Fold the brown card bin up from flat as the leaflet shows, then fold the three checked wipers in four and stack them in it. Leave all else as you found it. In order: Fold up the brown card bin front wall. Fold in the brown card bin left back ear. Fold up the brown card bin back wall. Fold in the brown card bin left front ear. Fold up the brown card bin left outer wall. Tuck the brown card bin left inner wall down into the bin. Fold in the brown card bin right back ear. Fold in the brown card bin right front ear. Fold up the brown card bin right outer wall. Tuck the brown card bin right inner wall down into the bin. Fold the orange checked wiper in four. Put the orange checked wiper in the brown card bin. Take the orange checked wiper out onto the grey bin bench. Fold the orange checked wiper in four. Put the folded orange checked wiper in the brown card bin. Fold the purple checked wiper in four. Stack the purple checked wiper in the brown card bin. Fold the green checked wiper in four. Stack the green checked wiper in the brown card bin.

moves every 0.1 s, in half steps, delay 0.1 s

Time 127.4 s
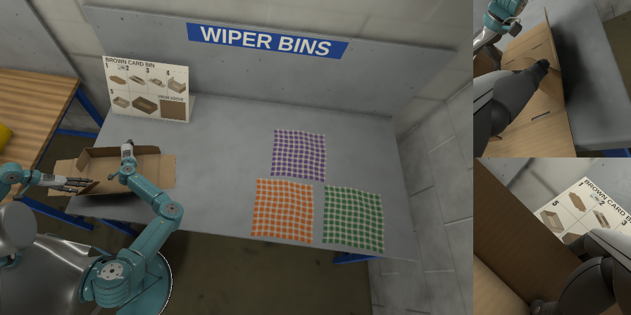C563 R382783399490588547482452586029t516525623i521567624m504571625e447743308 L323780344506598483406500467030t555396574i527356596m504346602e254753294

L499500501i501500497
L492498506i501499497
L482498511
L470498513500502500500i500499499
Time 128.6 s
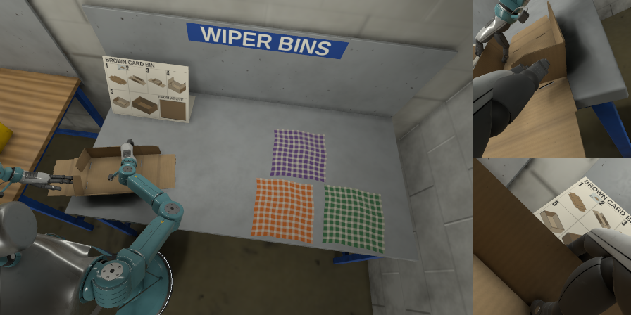C563 R382783399490588547482452586029t516525623i521567624m504571625e447743308 L301779348505599485405500469030t555396574i527356596m504347602e246746287

L428506526506502503500
L426508525506504503500i500499499
L428508526506504503500
L426512528
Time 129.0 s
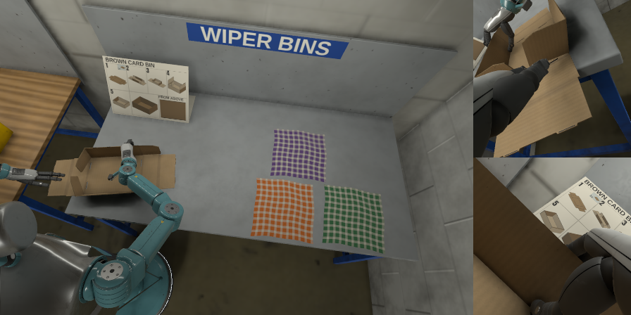C563 R382783399490588547482452586029t516525623i521567624m504571625e447743308 L285781353504599489404501471030t555396574i527357597m504347602e243743287

L425518529
L426524528
L433530526
L451536518
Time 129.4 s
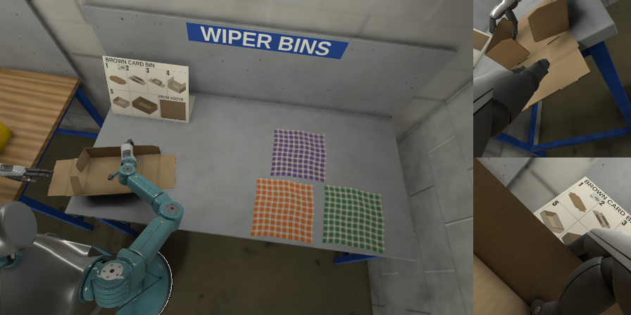C563 R382783399490588547482452586029t516525623i521567624m504571625e447743308 L269785359504599490404501471030t555396574i527356596m504347602e243741291

L470538513
L482540511
L492540509
L503534506
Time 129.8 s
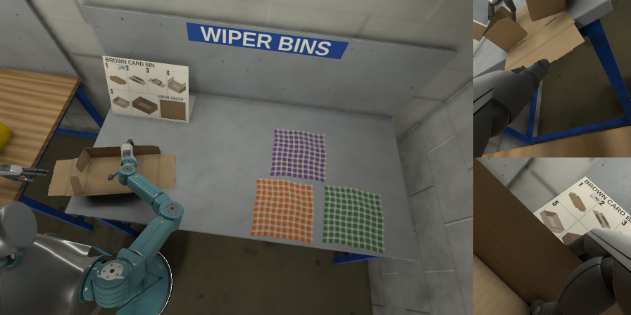C563 R382783399490588547482452586029t516525623i521567624m504571625e447743308 L263793361504599490404501471030t555396574i527356596m504347602e244742294

L512528505
L516520503
L516512501
L510506501
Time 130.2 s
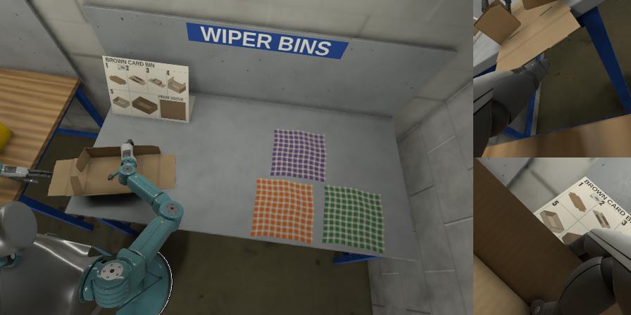C563 R382783399490588547482452586029t516525623i521567624m504571625e447743308 L265798362503599490404500471030t555396574i527356596m504347602e246744294

hold
hold
hold
L510500501
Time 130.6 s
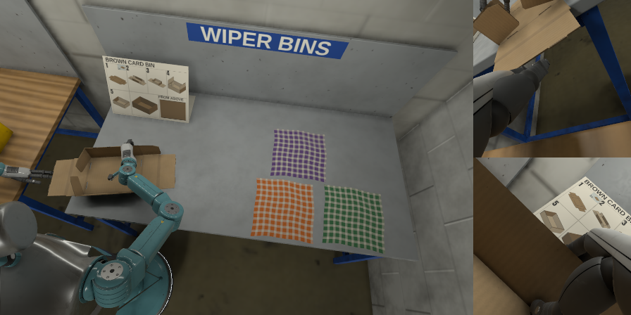C563 R382783399490588547482452586029t516525623i521567624m504571625e447743308 L266799362503599490404500471030t555396574i527356596m504347602e246745294

L521500500
L528502501
L527500503
L517492508501502501500
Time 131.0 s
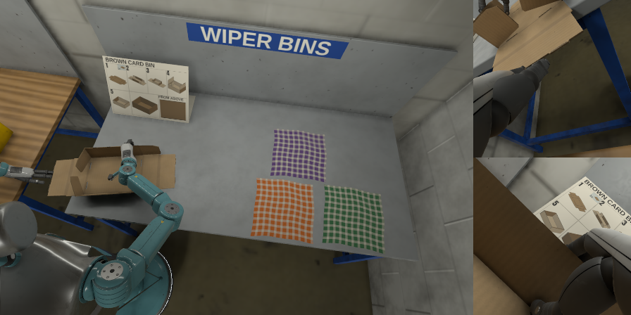C563 R382783399490588547482452586029t516525623i521567624m504571625e447743308 L271799362503599490404500471030t555396574i527356597m504347602e247746294

L506482511503506503500
L501470511504508501500
L502458510504510501500
L505456507503506500500
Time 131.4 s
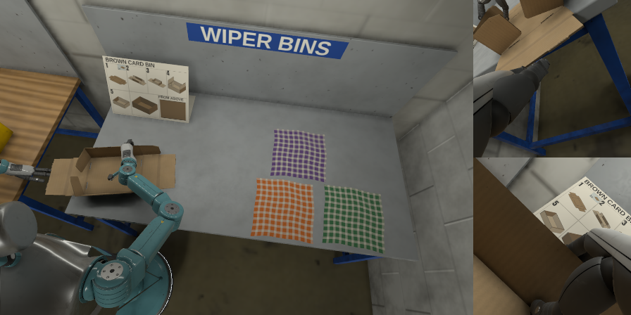C563 R382783399490588547482452586029t516525623i521567624m504571625e447743308 L272792364501600493403499477030t555396574i527357597m504347602e246744295

L504460504
L509462502
L514462502
L517462502
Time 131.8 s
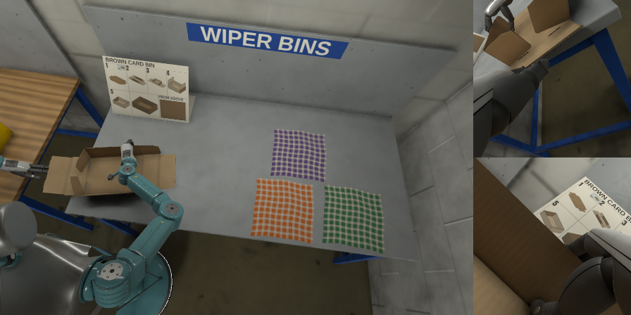C563 R382783399490588547482452586029t516525623i521567624m504571625e447743308 L274784365501600493403500477030t555396574i527357597m504347602e244741296

L519464503
L521466503
L526468504
L529472504
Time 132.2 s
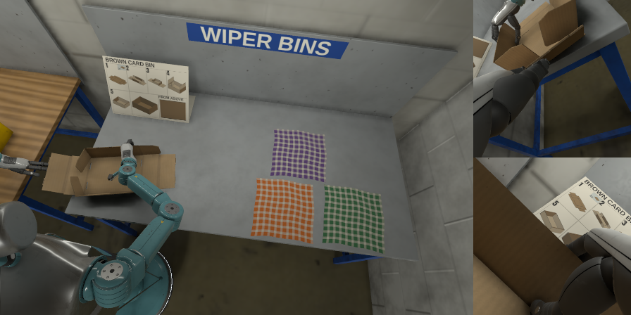C563 R382783399490588547482452586029t516525623i521567624m504571625e447743308 L278776365501600493403500477030t555396574i527357597m504347602e244740298

L533476505
L536484505
L538496505
L541502505m500499498
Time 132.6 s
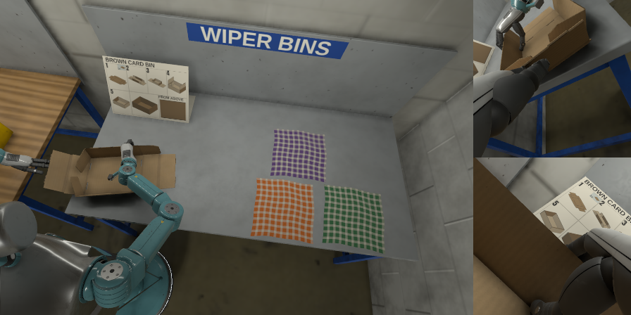C563 R382782399490588547482452586029t516524623i521567624m504571625e447743308 L286773366501600493403500477029t555396574i527356597m504348604e245740300

L541508505
L541512505m500498497
R503516500 L538516505
L536516505m500497496
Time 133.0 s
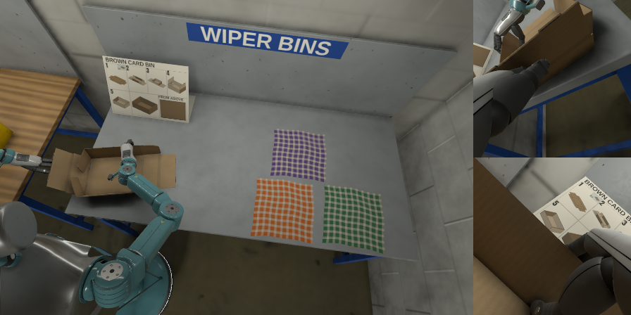C563 R382782399490588547482452586030t516524623i521567624m504571625e447743308 L294775366501600493403500477029t555396574i527356597m504348603e248742302

L538516505
L538512505m500497497
R503516500 L538508505m500497497
L533502505
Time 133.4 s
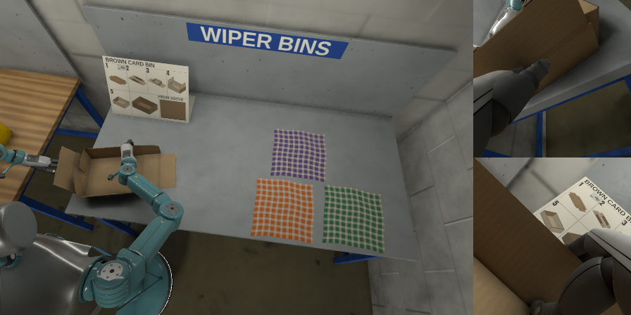C563 R382782398490588547482452586030t515524623i521567624m504571625e447743308 L302777367502600493403500477029t555396574i527356597m504347602e251745305

L524500503m500498498
R503514500 L513500504m500498498
L504500501
R503516500
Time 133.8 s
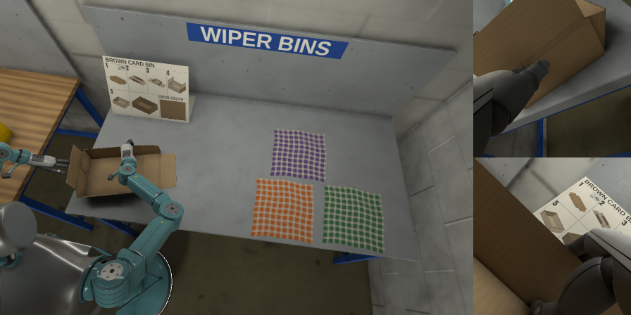C563 R382782398490588547482452586030t515524623i521567624m504571625e447743308 L305777367502600493403500477030t555396574i527356597m505347602e252746306

hold
hold
L501492499m500497497
L500482494
L500472492
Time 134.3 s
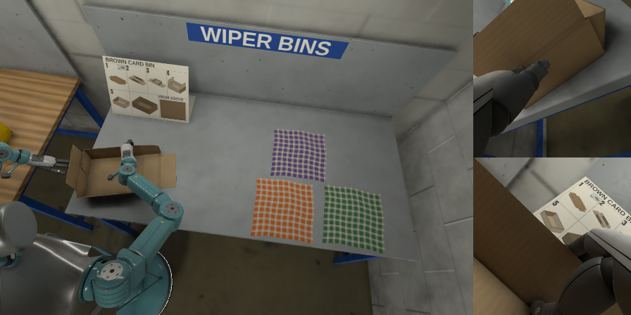C563 R382782398490588547482452586030t515524623i521567624m504571625e447743308 L305776367501600493403500477030t555396574i527356597m504347602e252745306

R503514500 L499464489m501499499
L500458492m501499498
L501454493m501501500e498490509
L504454496m500502501
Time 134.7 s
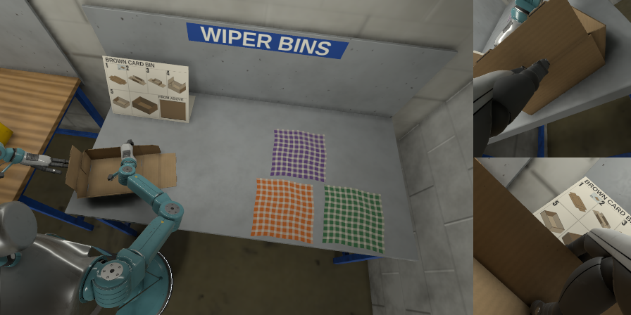C563 R382782398490588547482452586030t515524623i521567624m504571625e447743308 L305768365501600493403500477030t555396574i527356597m504347603e250743306

L506458497m500496495
L508468500499502501500m500494492
L513480501m500493491
L521490503499500504500m500496493
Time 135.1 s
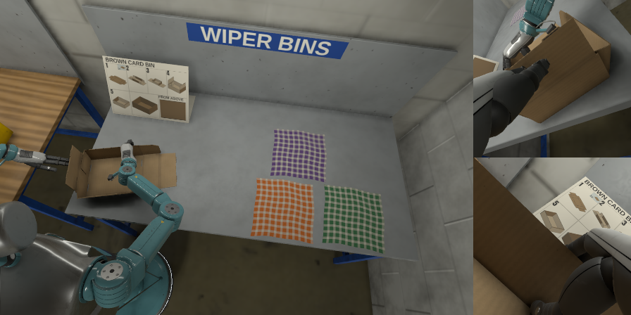C563 R382782398490588547482452586030t515524623i521567624m504571625e447743308 L306759364501600493403499478029t555396574i527356597m504348604e250741310

L527494506497500506500m500496493
L530498506499500507500m500496493
L530500506499500507500m500496492
L529504504497500506500
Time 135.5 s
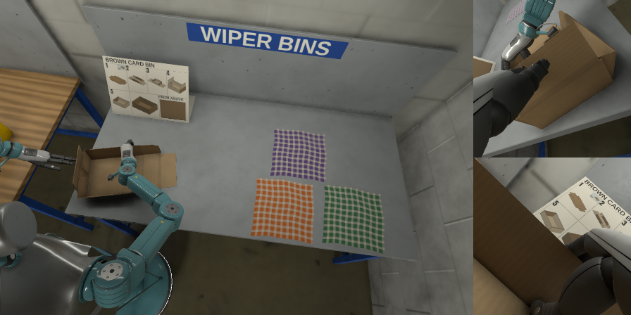C563 R382782398490588547482452586030t515524623i521567624m504571625e447743308 L312758364496600492403494478030t555396574i527356597m504347603e253740315

L527506506497500506500m500499496
L526510504499500507500m500496493
L526512504499500507500m500494490
L520512505m499497497
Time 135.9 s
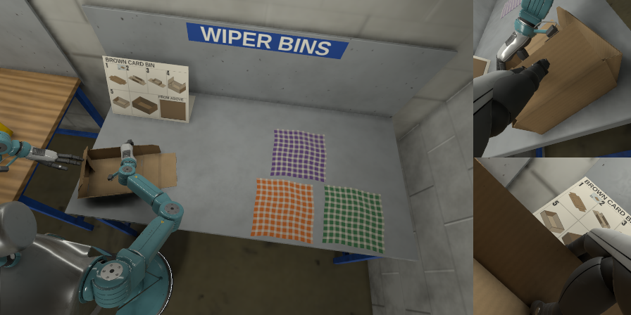C563 R382782398490588547482452586030t515524623i521567624m504571625e447743308 L317759365491599491403489478030t555396574i527356597m505346599e257741319

L514512505499500504500
Lm499501503
Lm499502503
Lm499502503
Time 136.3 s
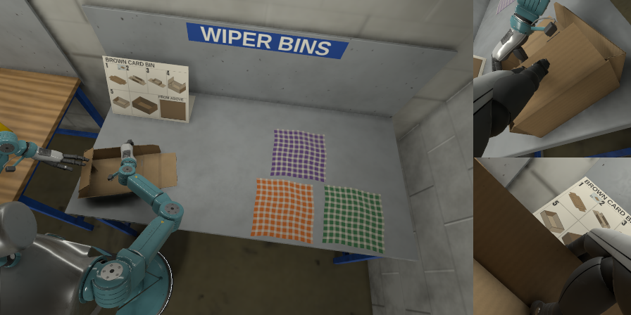C563 R382782398490588547482452586030t515524623i521567624m504571625e447743308 L319761365489599491403488478032t555396574i527356597m505343596e259742320

Lm499502504
hold
L500504500m499503504
Rt501498502 L501504501m499504505
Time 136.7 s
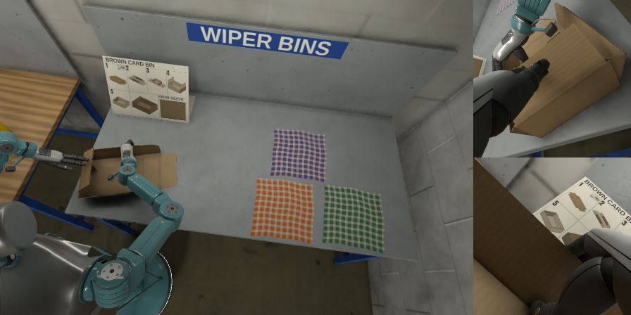C563 R382782398490588547482452586030t515524623i521566624m504571625e447743308 L319761365490599491403488478031t555396574i527356597m505343597e259742320

L506506500497500506500m499504505
L510510498498500509500m499504506
L513516498495502512500m499502503
L513518498495502514500m500504505
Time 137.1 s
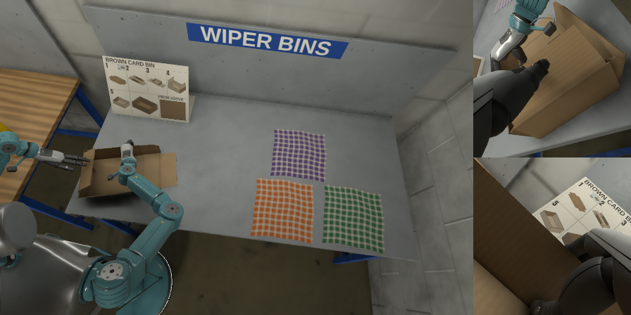C563 R382782398490588547482452586029t515524624i521566624m504571625e447743308 L321761365487599490404485478031t555396574i527356597m503344599e261742322

L511524499495500514500m502503504
Rt501501500i500494500m500496500 L508528500496500513500m502504505
R501514501 L504528501498502511500m503505506
L500530500495502512500m503506507
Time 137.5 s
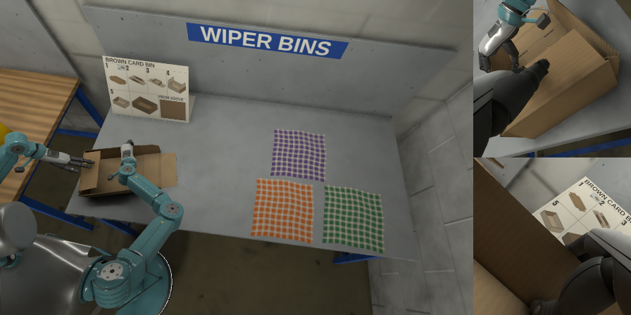C563 R382782398490588546482453586027t515525624i521565624m504569625e447743308 L323765365480597489405478478031t555396574i527356597m502344599e263743323

L500530500495502512500m504506507
Rt501501500i500499500 L499526499495502512500
hold
Lm503507508
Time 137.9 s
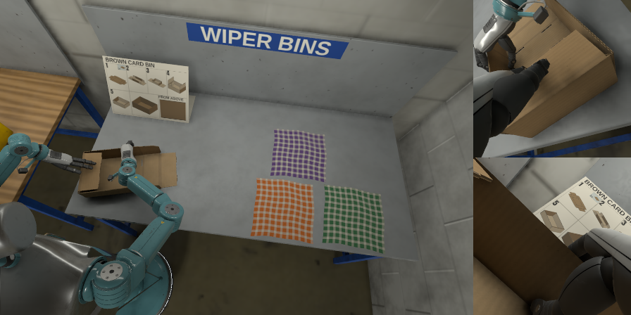C563 R382783398491588547482452586023t515526623i521561624m504567625e447743308 L323767365479597489405477477031t555396574i527356597m504344598e263743323

Lm503508509
hold
Lm502509510
Lm502510510
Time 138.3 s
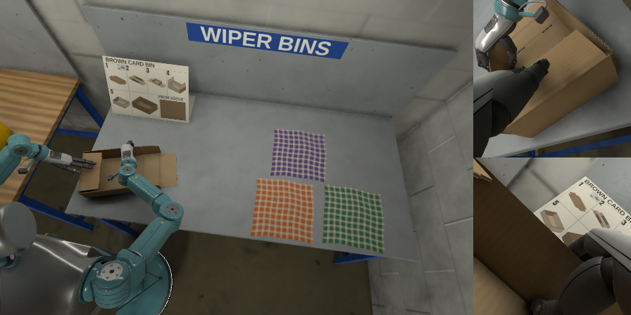C563 R382783398491588547482452586023t515526623i521561625m504567625e447743308 L323767365480597490405478477031t555396574i527356597m504344599e263743322

hold
Lm503510510
hold
L494518495
L491516495m503510510
